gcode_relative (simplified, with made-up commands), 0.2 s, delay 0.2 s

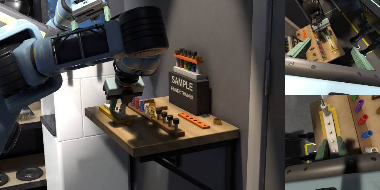R 398 -42 32, -3 59 -81, 100 3 -1, 25. L 382 148 259, -16 -77 -61, -80 47 -38, 110. Camera -46 -1386 443, 35 90 -25, 93 -37 -2

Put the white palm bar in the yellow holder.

T1 G91 G1 X0.2 Y0.1 Z-0.8 A0.0 B0.0 C0.0 S40.0
T2 G91 G1 X0.1 Y0.0 Z0.0
